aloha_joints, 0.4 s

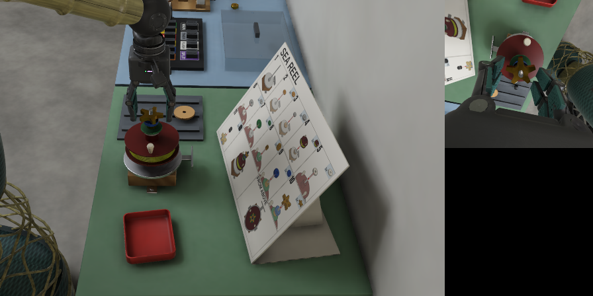R joints 159 3 41 104 -18 -63 120, 592 88 179, -1 0 -100, -96 -29 1, 64. Torso joints 416. Camera 926 -758 881, -15 73 -67, 97 25 6
[2.771, 0.061, 0.719, 1.822, -0.318, -1.099, 2.096, 0.57, 0.416]

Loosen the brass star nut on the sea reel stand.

[2.771, 0.061, 0.719, 1.822, -0.318, -1.099, 2.096, 0.33, 0.416]
